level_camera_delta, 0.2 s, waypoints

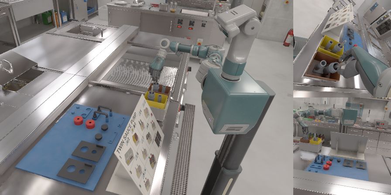R 122 688 1230, -1 100 -1, -47 -2 -88, 21, tips 15 29 124, 23 65 126, 6 65 125, -10 41 63, -21 39 58. Base. Camera 892, 5 57 82, 100 -8 0

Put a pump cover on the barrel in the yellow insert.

R500500500500500500499i500501500r500500501l500500501 B500500500
